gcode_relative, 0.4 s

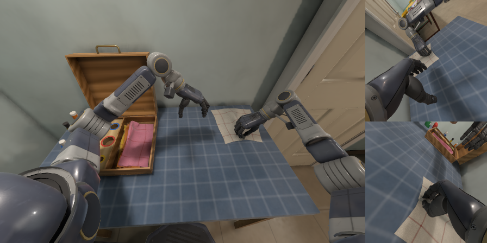R 578 -178 13, 0 2 -100, -29 96 2, 0, tips 17 46 119, 21 59 123, 4 58 123, -13 60 122, -28 62 109. L 508 78 163, 0 0 -100, -33 94 0, 83, tips 15 2 124, 21 -96 126, 4 -96 125, -13 -96 122, -27 -93 108. Base. Head 14 46. Camera 112 20 533, 67 17 -72, 25 -97 0

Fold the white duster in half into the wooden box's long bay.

T1 G91 G1 X-0.4 Y0.1 Z0.3
T1 M100 (thumb) -2.5 -18.1 8.0
T1 M100 (index) 0.1 8.0 4.1
T1 M100 (middle) -0.2 2.9 3.2
T1 M100 (ring) 0.0 -3.7 0.0
T1 M100 (little) -0.1 -2.8 0.0
T2 G91 G1 X0.0 Y0.0 Z0.0 A0.0 B0.0 C0.0 S82.8
